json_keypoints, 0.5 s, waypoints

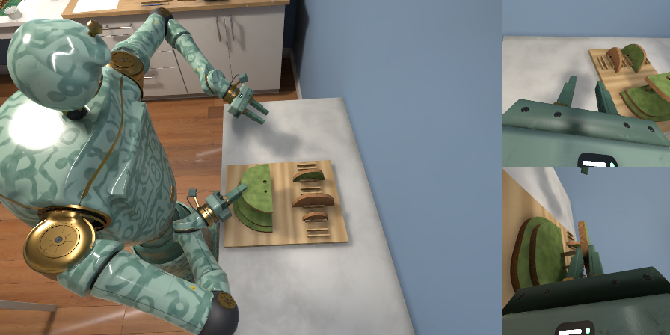R 386 -7 122, 80 60 -2, 3 0 100, 11. L 469 268 153, 79 -36 -50, -41 -91 0, 36. Base. Camera 430 -378 855, -2 52 -85, 100 -4 -4
{"right": {"points": [290.1, -79.3, 124.6, 385.6, -7.3, 106.2, 386.5, -7.2, 137.1]}, "left": {"points": [373.7, 310.3, 212.4, 457.1, 241.9, 152.8, 480.2, 293.2, 152.8]}, "base": [0.0, 0.0, 0.000]}

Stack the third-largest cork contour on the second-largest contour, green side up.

{"right": {"points": [289.2, -80.9, 117.8, 384.9, -8.8, 104.9, 385.4, -8.8, 125.1]}, "left": {"points": [373.7, 310.5, 212.2, 457.2, 242.1, 152.7, 480.2, 293.4, 152.6]}}
